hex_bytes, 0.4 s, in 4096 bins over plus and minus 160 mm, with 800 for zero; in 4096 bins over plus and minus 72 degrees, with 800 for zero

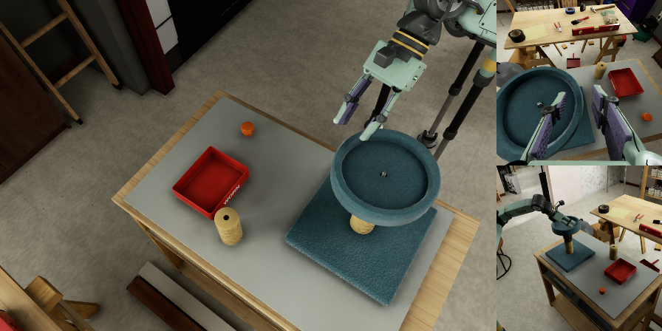R 160 572 442, -51 73 -46, -68 0 74, 43. Camera 922, -7 85 53, 100 8 0

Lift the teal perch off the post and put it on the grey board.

78E7F78AE800800800A42
